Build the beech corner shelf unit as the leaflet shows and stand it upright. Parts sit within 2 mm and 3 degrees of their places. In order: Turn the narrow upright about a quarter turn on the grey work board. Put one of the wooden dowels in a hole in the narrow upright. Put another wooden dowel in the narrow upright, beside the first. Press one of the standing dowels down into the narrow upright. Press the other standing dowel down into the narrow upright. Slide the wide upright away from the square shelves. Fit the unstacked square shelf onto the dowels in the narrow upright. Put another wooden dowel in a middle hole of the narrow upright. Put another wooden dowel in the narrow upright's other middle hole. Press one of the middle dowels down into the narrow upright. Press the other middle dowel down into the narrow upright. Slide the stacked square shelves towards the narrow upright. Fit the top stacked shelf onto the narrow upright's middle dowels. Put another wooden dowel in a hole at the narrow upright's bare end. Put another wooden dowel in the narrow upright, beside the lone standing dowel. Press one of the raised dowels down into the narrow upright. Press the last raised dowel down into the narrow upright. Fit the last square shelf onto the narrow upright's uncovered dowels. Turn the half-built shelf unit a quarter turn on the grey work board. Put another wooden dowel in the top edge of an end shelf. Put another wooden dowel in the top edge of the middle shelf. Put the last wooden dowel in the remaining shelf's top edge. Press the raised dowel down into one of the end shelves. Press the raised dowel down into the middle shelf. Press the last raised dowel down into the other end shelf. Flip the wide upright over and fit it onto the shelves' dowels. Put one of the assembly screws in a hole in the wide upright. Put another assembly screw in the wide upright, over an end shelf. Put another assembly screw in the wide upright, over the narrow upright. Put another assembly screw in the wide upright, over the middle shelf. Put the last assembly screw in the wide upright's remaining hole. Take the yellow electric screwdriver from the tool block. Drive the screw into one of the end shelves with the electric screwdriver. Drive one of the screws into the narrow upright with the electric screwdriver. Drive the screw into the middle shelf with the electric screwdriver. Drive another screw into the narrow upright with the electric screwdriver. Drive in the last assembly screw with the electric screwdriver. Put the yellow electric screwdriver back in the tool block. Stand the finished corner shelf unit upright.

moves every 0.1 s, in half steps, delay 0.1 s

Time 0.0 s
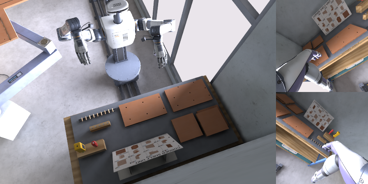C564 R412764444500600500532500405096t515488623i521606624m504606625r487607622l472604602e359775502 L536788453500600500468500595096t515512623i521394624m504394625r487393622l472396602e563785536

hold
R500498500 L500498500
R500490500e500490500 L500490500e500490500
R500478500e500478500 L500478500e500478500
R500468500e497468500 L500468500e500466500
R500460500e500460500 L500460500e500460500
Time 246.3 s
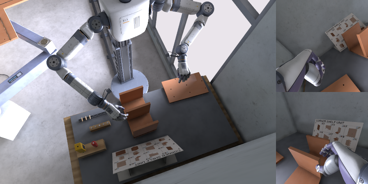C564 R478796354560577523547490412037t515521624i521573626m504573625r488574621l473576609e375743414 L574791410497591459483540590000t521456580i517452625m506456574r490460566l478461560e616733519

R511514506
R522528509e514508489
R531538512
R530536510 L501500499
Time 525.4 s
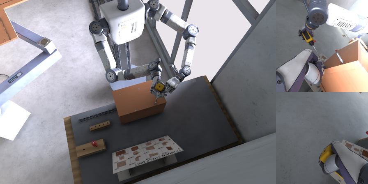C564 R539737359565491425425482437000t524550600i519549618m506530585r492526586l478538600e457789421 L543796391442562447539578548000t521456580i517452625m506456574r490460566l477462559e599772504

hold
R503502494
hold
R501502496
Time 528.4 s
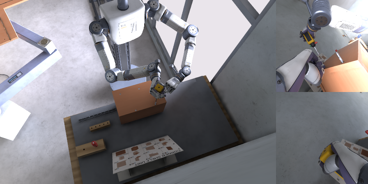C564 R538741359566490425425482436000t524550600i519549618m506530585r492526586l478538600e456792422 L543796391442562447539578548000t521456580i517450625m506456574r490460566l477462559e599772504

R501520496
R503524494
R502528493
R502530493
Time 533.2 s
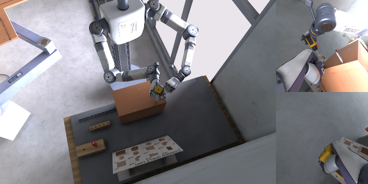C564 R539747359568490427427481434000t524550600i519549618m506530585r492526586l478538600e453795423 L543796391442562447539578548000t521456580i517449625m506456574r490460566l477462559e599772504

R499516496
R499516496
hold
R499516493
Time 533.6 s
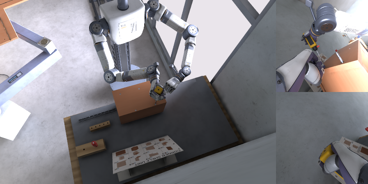C564 R539747359568490428427481434000t524550600i519549618m506530585r492526586l478538600e453795423 L543796391442562447539578548000t521456580i517449625m506456574r490460566l477462559e599772504

hold
R497516494
hold
hold
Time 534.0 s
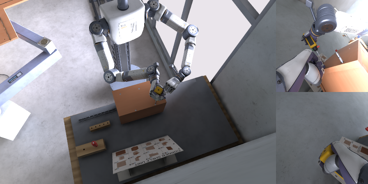C564 R539748359568490428427481434000t524550600i519549618m506530585r492526586l478538600e453795423 L543796391442562447539578548000t521456580i517449625m506456574r490460566l478462559e599772504

R499516493
hold
hold
R497514494
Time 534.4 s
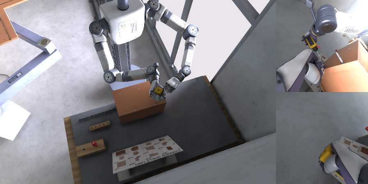C564 R539748359569490428428482434000t524550600i519549618m506530585r492526586l478538600e453795423 L543796391442562447539578548000t521456580i517449625m506456574r490460566l477462559e599772504

R497514494
R497516494
hold
hold
R499518493
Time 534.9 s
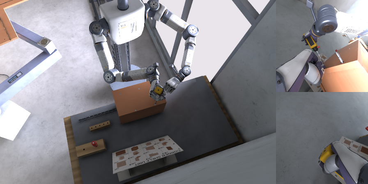C564 R539748359569490428428481433000t524550600i519549618m506530585r492526586l478538600e452795423 L543796391442562447539578548000t521456580i517449625m506456574r490460566l477462559e599772504

hold
hold
R499520493
hold
R499522493
hold
hold
R497522491 Li500500499
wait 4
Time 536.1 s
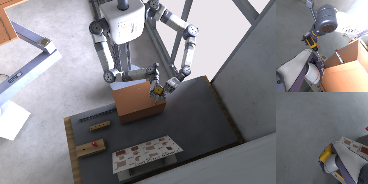C564 R539748359569490428428481433000t524550600i519549618m506530585r492526586l478538600e453796423 L543796391442562447539578548000t521456580i517449625m506456574r490460566l477462559e599772504

hold
hold
R500518494503506500500
R501512496501500501500
R503508497500496500500
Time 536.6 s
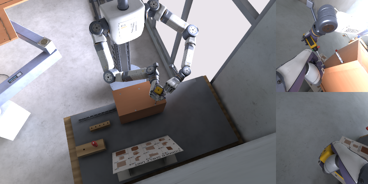C564 R539748359571490430429481432000t524550600i519549618m506530585r492526586l478538600e452796423 L543796391442562447539578548000t521456580i517449625m506456574r490460566l477462559e599772504

R504502499500496500500
R501498499500496500500
R500494497
R500484497
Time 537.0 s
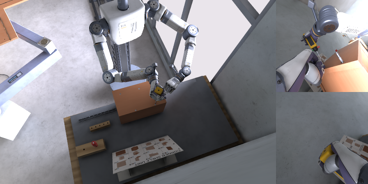C564 R540748359573490432432481429000t524550600i519549618m506530585r492526586l478538600e451796422 L543796391442562447539578548000t521456580i517450625m506456574r490460566l477462559e599772504

R500472497500504500500e509482492
R499454499501510501500e521472490
R498442507503516500500e537468495
R506452552503514500500e542484506
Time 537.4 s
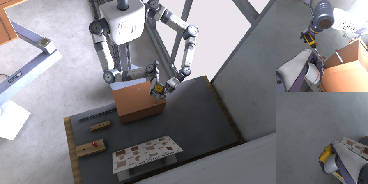C564 R539739360568490428427482434000t524550600i519549618m506530585r492526586l478538600e455791421 L543796391442562447539578548000t521456580i517450625m506456574r490460566l478462559e599772504

R514474601501508501500e539506520
R519490629500504500500e541518530
R518498633e542518535
R519508626e538516533
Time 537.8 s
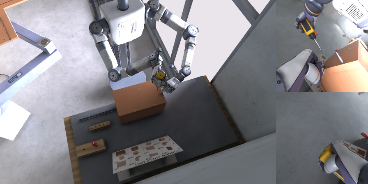C564 R541736384565490425425482437000t524550600i519549618m506530585r492526586l478538600e463793426 L543796391442562447539578548000t521456580i517450625m506456574r490460566l478462559e599772504

R518510608e528498515
R512510564e516490502 Li500499500
R504506521e506492497
Re500498500
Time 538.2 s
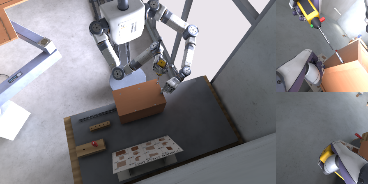C564 R544737399565490425424482437000t524550600i519549618m506530585r492526586l478538600e467793428 L543796391442562447539578548000t521456580i517449625m506456574r490460566l478462559e599772504

R500502497
hold
R500504500501500501500
R499506499503500503500
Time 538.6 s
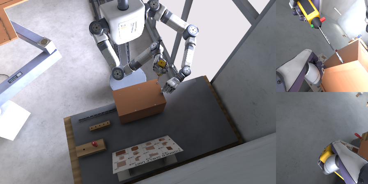C564 R543737399565490425425482437000t524550600i519549618m506530585r492526586l478538600e467793429 L543796391442562447539578548000t521456580i517449625m506456574r490460566l477462559e599772504

R499508499
R499508499
R500508497 Li499499500
R500508497
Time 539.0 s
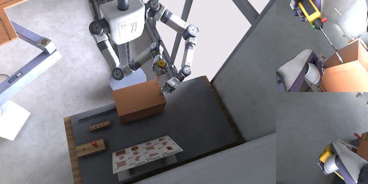C564 R543739399565491425425482437000t524550600i519549618m506530585r492526586l478538600e466794429 L543796391442562447539578548000t521456580i517449625m506456574r490460566l477462559e599772504

R500508497
R501510499
R501510499
R500510497
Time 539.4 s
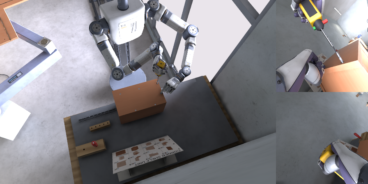C564 R543740399565491425425482437000t524550600i519549618m506530585r492526586l478538600e466795429 L543796391442562447539578548000t521456580i517449625m506456574r490460566l477462559e599772504

hold
hold
R501508496
hold
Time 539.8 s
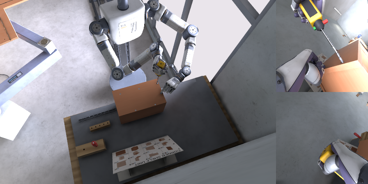C564 R543741399566491425425482436000t524550600i519549618m506530585r492526586l478538600e466795429 L543796391442562447539578548000t521456580i517449625m506456574r490460566l478462559e599772504

hold
hold
R499510496
R499514496
R500518497
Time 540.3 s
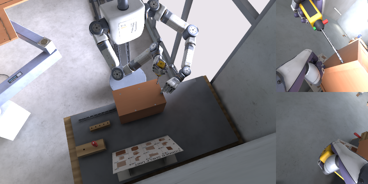C564 R543741399566491425425482436000t524550600i519549618m506530585r492526586l478538600e465795429 L543796391442562447539578548000t521456580i517449625m506456574r490460566l477462559e599772504

R501522496
R503526494
R502528493
hold
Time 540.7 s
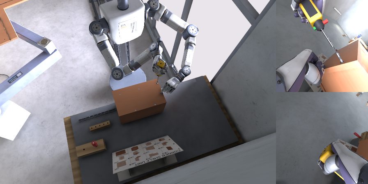C564 R543741400566491425425482436000t524550600i519549618m506530585r492526586l478538600e465796430 L543796391442562447539578548000t521456580i517449625m506456574r490460566l477462559e599772504

R500528492
Li500500499
hold
R502526493
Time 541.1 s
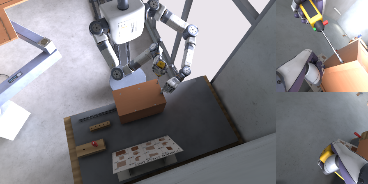C564 R543741399566491426425482436000t524550600i519549618m506530585r492526586l478538600e465796430 L543796391442562447539578548000t521456580i517449625m506456574r490460566l477462559e599772504

R500526494e493504498
R500526494
Li500500499
R500524494
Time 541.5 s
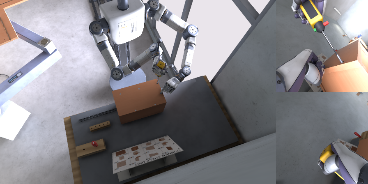C564 R543742399566491426426482436000t524550600i519549618m506530585r492526586l478538600e465796429 L543796391442562447539578548000t521456580i517449625m506456574r490460566l477462559e599772504

R500524494
R500524494
hold
R500522494
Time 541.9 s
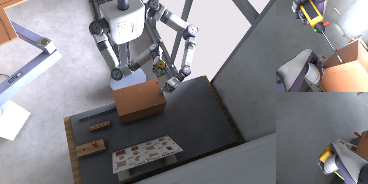C564 R543743399567491426426482435000t524550600i519549618m506530585r492526586l478538600e464796429 L543796391442562447539578548000t521456580i517449625m506456574r490460566l477462559e599772504

R500522494
hold
R499522496 Li500501499
hold
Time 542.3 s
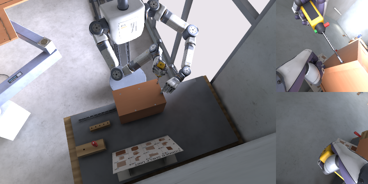C564 R543743399567491426426482435000t524550600i519549618m506530585r492526586l478538600e464796429 L543796391442562447539578548000t521456580i517449625m506456574r490460566l477462559e599772504

hold
R500520494
R500520494
hold
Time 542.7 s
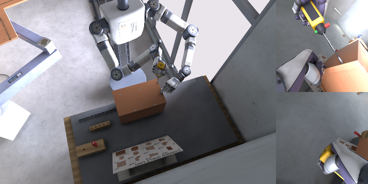C564 R544744399567490426426482435000t524550600i519549618m506530585r492526586l478538600e464797429 L543796391442562447539578548000t521456580i517450625m506456574r490460566l478462559e599772504

R500520494 Li500500499
hold
R499518496
R499518496
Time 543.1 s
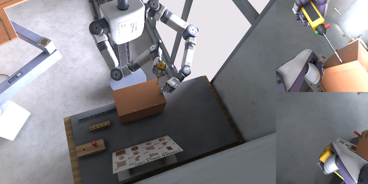C564 R544745399567491426426482435000t524550600i519549618m506530585r492526586l478538600e463797429 L543796391442562447539578548000t521456580i517449625m506456574r490460566l477462559e599772504

R499518496
hold
R500518494
hold
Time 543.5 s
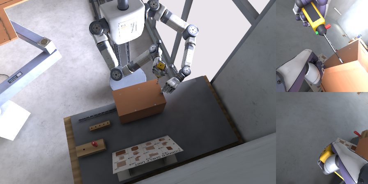C564 R544745399567490427426482435000t524550600i519549618m506530585r492526586l478538600e463797429 L543796391442562447539578548000t521456580i517450625m506456574r490460566l477462559e599772504

hold
R499516496
R499516496
R499516496
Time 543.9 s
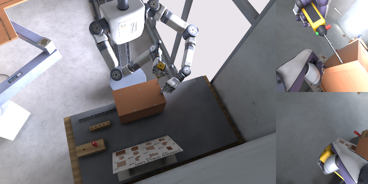C564 R544746399567491427427482435000t524550600i519549618m506530585r492526586l478538600e463798430 L543796391442562447539578548000t521456580i517450625m506456574r490460566l477462559e599772504

hold
R499516496
hold
hold
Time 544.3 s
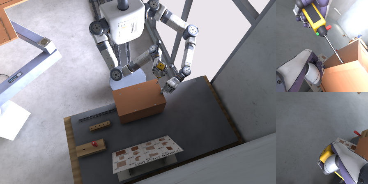C564 R544746399568490427427482434000t524550600i519549618m506530585r492526586l478538600e463798430 L543796391442562447539578548000t521456580i517450625m506456574r490460566l478462559e599772504

R500514494
R500514494
R499514496
R497514494
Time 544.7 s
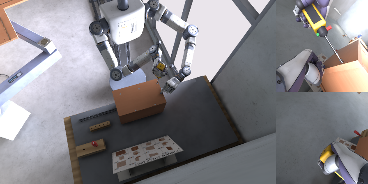C564 R544747399568491427427482434000t524550600i519549618m506530585r492526586l478538600e463798430 L543796391442562447539578548000t521456580i517450625m506456574r490460566l477462559e599772504

R497514494
hold
R499514496
hold
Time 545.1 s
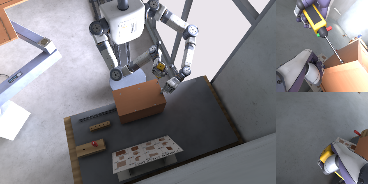C564 R544747399568490427427482434000t524550600i519549618m506530585r492526586l478538600e462798430 L543796391442562447539578548000t521456580i517450625m506456574r490460566l477462559e599772504

hold
R497514494
hold
hold
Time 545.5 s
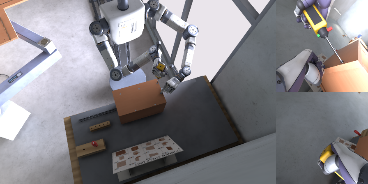C564 R544748399568490427427482434000t524550600i519549618m506530585r492526586l478538600e462799430 L543796391442562447539578548000t521456580i517450625m506456574r490460566l477462559e599772504

R500512494
R499512496
R499512496
hold
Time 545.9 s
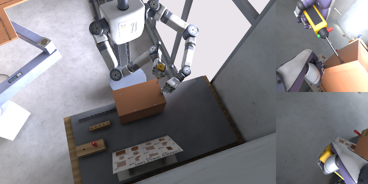C564 R544748399568490428427482434000t524550600i519549618m506530585r492526586l478538600e462799430 L543796391442562447539578548000t521456580i517450625m506456574r490460566l477462559e599772504

R499512496
R497512494 Li500499500
R497512494
hold
